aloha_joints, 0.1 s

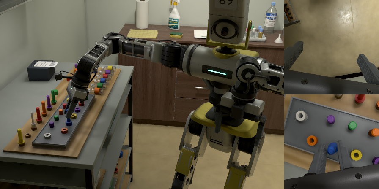R joints 102 88 -101 112 -111 77 59, 424 -473 949, 35 -23 -91, -55 -83 0, 22. L joints 110 49 -86 116 110 -101 69, 362 179 1061, 0 0 -100, 0 100 0, 110. Torso joints 381. Base. Camera 1214 410 1607, -74 -50 -45, -56 83 1
[1.911, 0.864, -1.493, 2.032, 1.925, -1.768, 1.213, 1.00, 1.776, 1.543, -1.769, 1.946, -1.931, 1.342, 1.030, 0.20, 0.381, 0.000, 0.000, 0.000]

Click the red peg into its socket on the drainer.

[1.911, 0.864, -1.493, 2.033, 1.924, -1.768, 1.213, 1.00, 1.820, 1.538, -1.704, 1.930, -1.883, 1.433, 0.987, 0.20, 0.381, 0.000, 0.000, 0.000]
